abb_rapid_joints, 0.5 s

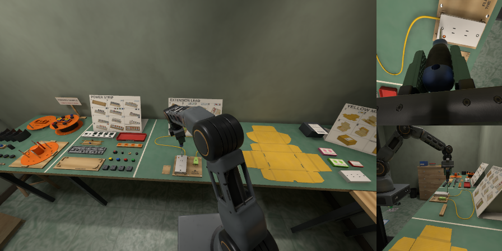R joints -24 32 87 -11 64 -76, 531 175 207, 4 -17 -98, -97 -26 1, 31. Torso joints 508. Base. Camera 24 162 745, 75 -4 -66, -6 -100 0
MoveAbsJ [-24.2,31.5,86.9,-11.2,64.0,-75.9], vmax, fine, tool0;
g_MoveTo 31.3;
Set_torso [508.4];
Set_base [0.0,0.0,0.0];

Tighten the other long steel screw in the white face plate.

MoveAbsJ [-22.6,26.0,95.9,-7.1,50.0,-143.4], vmax, fine, tool0;
g_MoveTo 21.9;
